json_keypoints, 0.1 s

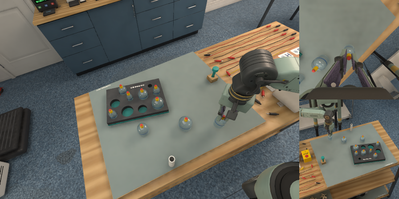R 487 -35 110, 0 0 -100, -71 -71 0, 12. Base. Camera 296 252 624, 57 -5 -82, -25 -96 -11
{"arm": {"points": [486.4, -34.5, 229.7, 498.1, -23.1, 109.7, 475.2, -46.2, 109.7]}, "base": [0.0, 0.0, 0.000]}

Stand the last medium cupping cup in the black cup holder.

{"arm": {"points": [501.9, -8.9, 266.9, 508.9, -1.9, 146.9, 494.8, -16.1, 146.9]}, "base": [-0.2, -0.3, 0.000]}
